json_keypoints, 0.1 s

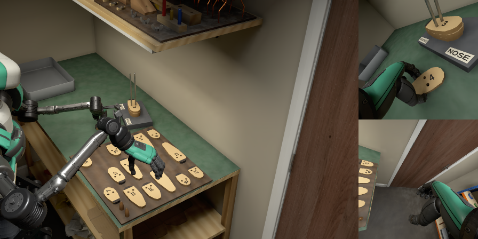R 523 -362 348, 1 0 -100, 98 -21 1, 61, tips 15 9 124, 21 85 126, 4 85 125, -12 86 122, -28 88 109. L 457 421 15, 1 2 -100, -18 -98 -2, 47, tips 15 -13 124, 24 -76 125, 6 -73 125, -10 -40 65, -21 -39 58. Base. Camera 329 -1376 1248, 24 80 -56, 96 -27 3
{"right": {"points": [522.4, -362.0, 468.0, 483.6, -353.2, 347.7, 563.1, -370.5, 348.3], "thumb": [15.1, 8.5, 124.4], "index": [20.9, 84.7, 125.8], "middle": [4.1, 85.1, 125.4], "ring": [-12.4, 86.3, 121.7], "little": [-27.5, 87.9, 109.1]}, "left": {"points": [455.9, 418.0, 135.1, 450.8, 387.6, 14.4, 463.1, 453.4, 15.9], "thumb": [15.1, -12.8, 124.2], "index": [23.5, -76.2, 125.2], "middle": [5.9, -73.2, 125.2], "ring": [-10.0, -40.3, 64.6], "little": [-21.4, -38.9, 58.1]}, "base": [0.0, 0.0, 0.000]}

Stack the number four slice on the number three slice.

{"right": {"points": [522.4, -361.6, 468.1, 483.5, -352.7, 347.8, 563.6, -370.2, 348.5], "thumb": [14.7, 7.8, 124.2], "index": [20.9, 84.9, 125.8], "middle": [4.1, 85.3, 125.4], "ring": [-12.4, 86.1, 121.7], "little": [-27.6, 88.2, 109.4]}, "left": {"points": [456.0, 417.7, 155.8, 452.4, 395.3, 35.2, 461.9, 445.7, 36.5], "thumb": [15.9, -31.5, 122.4], "index": [22.8, -67.6, 124.4], "middle": [5.9, -65.4, 123.6], "ring": [-10.0, -40.3, 61.6], "little": [-20.3, -38.9, 56.1]}, "base": [-0.1, 0.0, 0.000]}
